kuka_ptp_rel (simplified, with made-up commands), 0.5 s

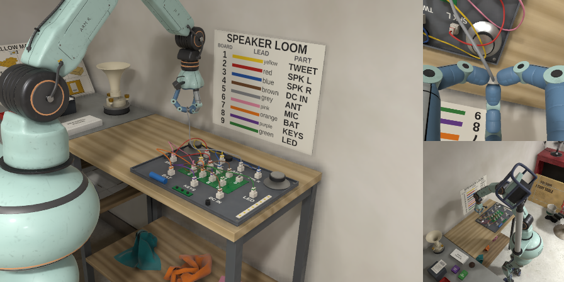R joints -4 33 94 -1 49 -73, 523 32 147, -2 -1 -100, 22 97 -1, 9, tips 0 -14 131, 11 7 131, -9 5 131. Torso joints 306. Base. Camera -412 -900 603, 69 61 -39, 67 -74 2

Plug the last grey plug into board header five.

PTP_REL {A1 9.23, A2 -2.96, A3 1.17, A4 3.52, A5 4.51, A6 26.50}
GRIP(0.0)
